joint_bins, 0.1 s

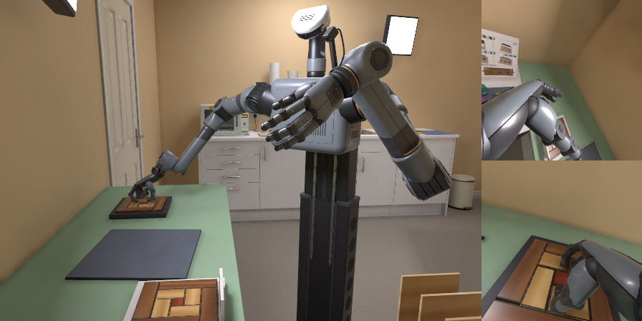R joints -47 74 -6 79 12 3 114, 288 -697 32, 29 25 -92, 55 -83 -5, 24, tips 17 18 108, 26 71 110, 6 45 64, -13 42 57. L joints 28 40 4 127 56 -86 99, 585 180 469, 25 -87 -43, -84 -42 35, 96, tips 17 13 122, 29 -106 123, 6 -107 125, -18 -107 121. Torso joints 799. Base. Camera 1163 552 524, -77 -61 -20, -62 78 0

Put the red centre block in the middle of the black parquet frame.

115 128 140 132 130 135 130 80 128 127 128 127 131 127 128 128 129 128 128 130 128 128 128 128 128 128 128 255 128 128 128 128 128 128 128 128 128 128 128 128 128 128 128 128
